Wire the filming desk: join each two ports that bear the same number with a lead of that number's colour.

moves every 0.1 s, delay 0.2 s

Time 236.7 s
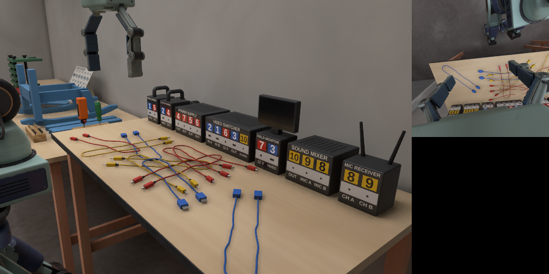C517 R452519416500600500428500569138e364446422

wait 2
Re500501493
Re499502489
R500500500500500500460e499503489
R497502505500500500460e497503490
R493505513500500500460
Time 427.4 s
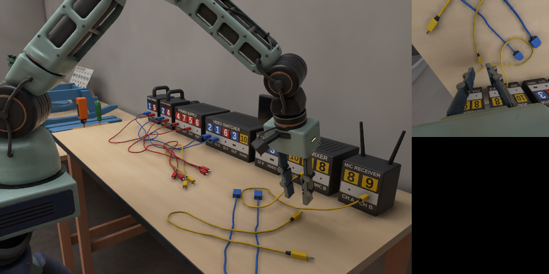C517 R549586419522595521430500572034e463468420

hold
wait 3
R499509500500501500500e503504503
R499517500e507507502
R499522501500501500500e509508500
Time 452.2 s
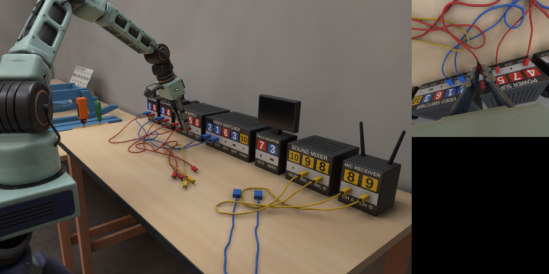C517 R477582554530593521442500582011e406476482

R504503502
hold
R501500500
hold
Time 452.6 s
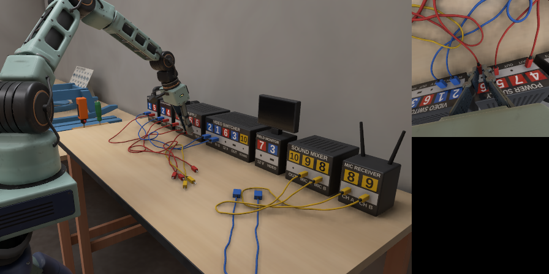C517 R480588558529593523439499580011e410479485

R500500500
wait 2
R503500500499501500500
R506500501498501501500
R507500502
R507500504
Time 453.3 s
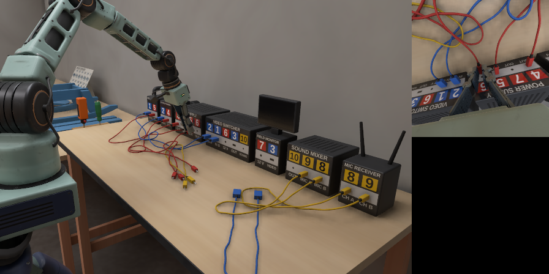C517 R481588558529593522440500580011e410480485

R509500506
R510500508
R512500508
R514500510
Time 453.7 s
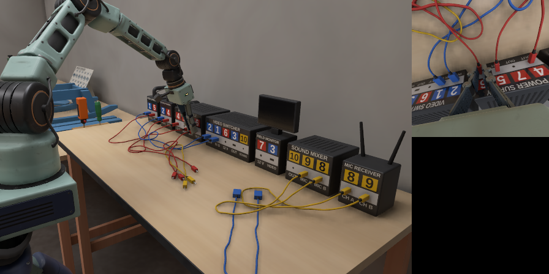C517 R484588560528594520440500580011e413482487

R512500509
R510500507
R505500503
R499500499
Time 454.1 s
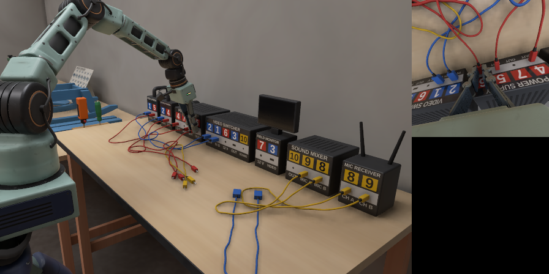C517 R486588561526595519440500580011e415485488

R498500498502500498500
hold
hold
hold
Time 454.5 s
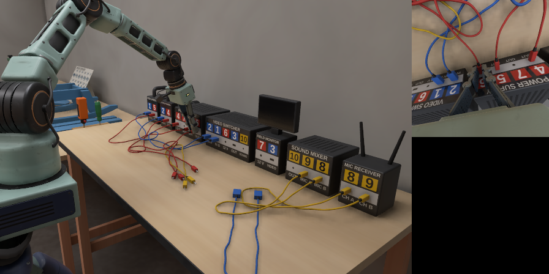C517 R485588561529593522440500580011e413483487

hold
R499500499499500500523
hold
hold
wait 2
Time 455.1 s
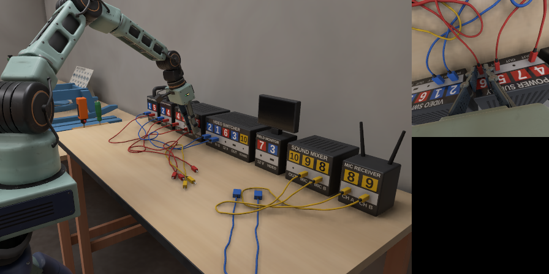C517 R485588561529593521440500580026e413483487

hold
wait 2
R496493496
R491485492500501500500
R488479484500505500500
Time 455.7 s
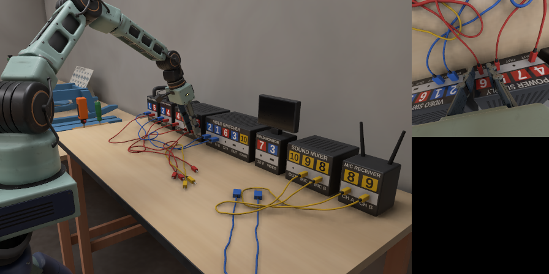C517 R485588560529594521440500580034e413483487

R488479476500511500500
R494485465500522501500
R502493455499533501500
R507499450499540501500e476504504
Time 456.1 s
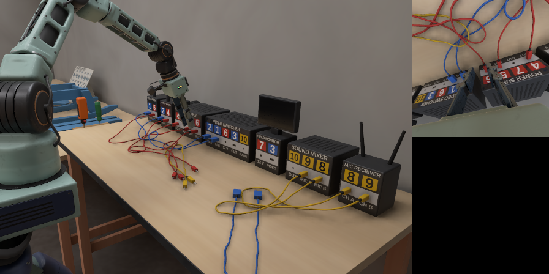C517 R480579552531593518450500587034e407475482

R508500448499543502500e479508507
R507500446499543502500
R508500446499543501500
R507499447500543501500
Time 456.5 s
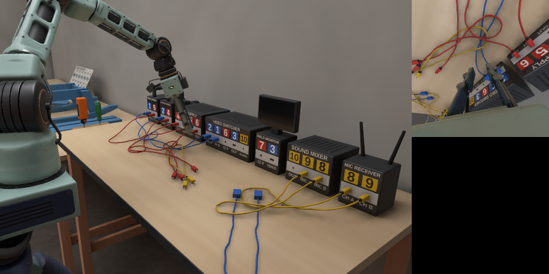C517 R483578530533594498508499600034e397475482

R507499446500543501500
R507500449500541501500
R507502453500538501500
R505508465500529501500e511512509
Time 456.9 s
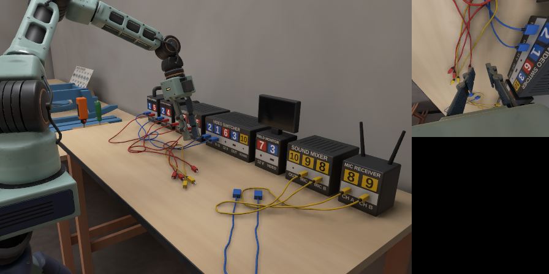C517 R486577506524595479567499575034e396477484

R503516477500519501500
R502519490499509500500
R501518497
R500512500
